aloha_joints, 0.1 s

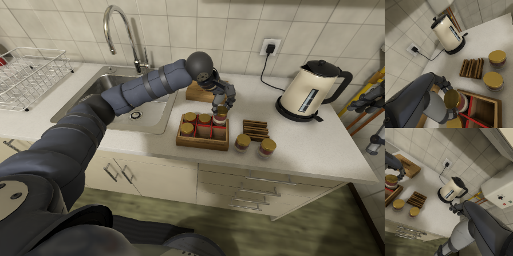R joints 99 60 -64 129 80 -99 65, 440 -220 292, 0 0 -100, 100 0 0, 96, tips 15 -12 123, 21 106 124, 4 106 125, -13 107 122, -28 104 102. L joints 66 34 -59 103 57 -78 28, 570 80 124, -1 1 -100, -84 54 1, 41, tips 15 -18 124, 24 -74 126, 6 -74 125, -10 -42 56, -22 -42 51. Torso joints 733. Camera 123 28 530, 61 23 -76, 35 -94 0
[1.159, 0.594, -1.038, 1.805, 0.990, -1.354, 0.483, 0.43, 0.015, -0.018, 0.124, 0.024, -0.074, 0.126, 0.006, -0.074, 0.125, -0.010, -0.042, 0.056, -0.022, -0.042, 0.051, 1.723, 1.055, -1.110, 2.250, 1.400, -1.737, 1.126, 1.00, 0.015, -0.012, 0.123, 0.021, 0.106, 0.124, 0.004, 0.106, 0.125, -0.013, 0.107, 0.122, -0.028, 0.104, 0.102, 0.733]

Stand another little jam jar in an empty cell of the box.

[1.110, 0.600, -1.055, 1.802, 0.949, -1.309, 0.480, 0.27, 0.016, -0.032, 0.122, 0.023, -0.066, 0.124, 0.006, -0.067, 0.123, -0.010, -0.042, 0.056, -0.022, -0.042, 0.051, 1.724, 1.056, -1.110, 2.252, 1.401, -1.737, 1.128, 1.00, 0.015, -0.012, 0.123, 0.021, 0.106, 0.124, 0.004, 0.106, 0.125, -0.013, 0.107, 0.122, -0.028, 0.104, 0.102, 0.733]
